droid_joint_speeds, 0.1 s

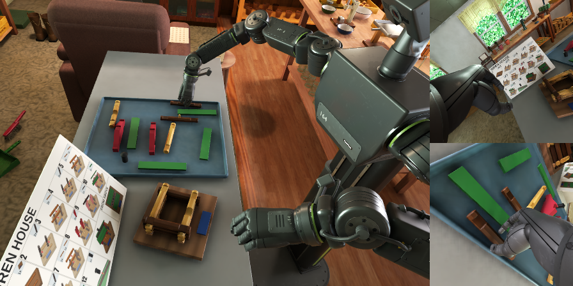R joints 69 79 -109 68 126 -43 -107, 396 -579 35, 8 -39 -92, 32 88 -35, 15, tips 13 20 105, 13 59 105, 5 37 62, -8 34 56, -18 32 50. L joints 129 73 -121 122 81 -42 39, 507 220 375, 19 -21 -96, -91 32 -25, 18, tips 13 -18 104, 13 -61 105, 5 -37 62, -8 -34 56, -18 -33 50. Torso joints 847. Base. Camera 689 413 861, -30 -63 -72, -94 32 11

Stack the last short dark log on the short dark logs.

[-0.08, -0.03, 0.04, -0.07, 0.17, -0.01, -0.14, 0.81, 0.000, 0.000, 0.000, 0.000, 0.000, 0.000, 0.000, 0.000, 0.000, 0.000, 0.000, 0.000, 0.000, 0.000, 0.000, 0.00, 0.00, 0.00, 0.00, 0.00, 0.00, 0.00, 0.78, 0.000, 0.000, 0.000, 0.000, 0.000, 0.000, 0.000, 0.000, 0.000, 0.000, 0.000, 0.000, 0.000, 0.000, 0.000, 0.000, 0.000, 0.000, 0.00]
